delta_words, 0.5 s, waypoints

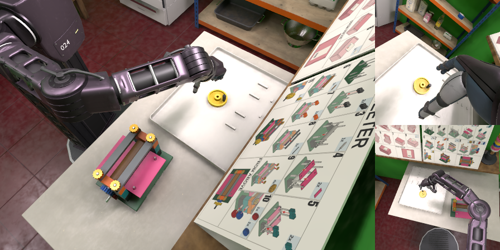R 25 611 483, -12 99 7, 63 2 78, 81, tips 12 -8 104, 20 87 105, 5 87 105, -8 34 55, -18 33 50. Base. Camera 802, -4 88 48, 100 4 0

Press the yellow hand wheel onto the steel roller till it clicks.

R right 50 down 60 away 50 tipnear 6 ccw 14 tipright 12t500500500i500500500r500500500l500500500 B500500501
